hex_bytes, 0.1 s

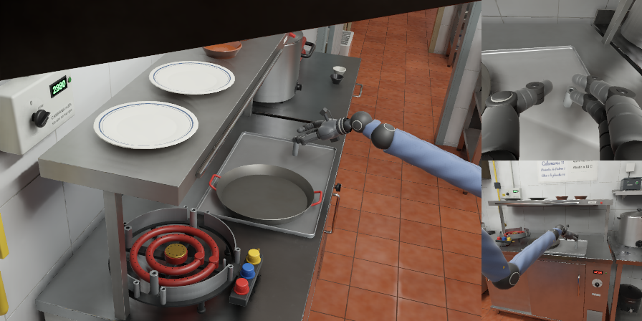R 282 963 1815, -71 51 48, 53 -4 84, 29, tips 0 -26 176, 15 25 178, -15 25 178. Base. Camera 1070, 3 51 86, 100 -5 0

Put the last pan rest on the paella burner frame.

7D68418727F682184BCEC800800800800800800800800800800800800
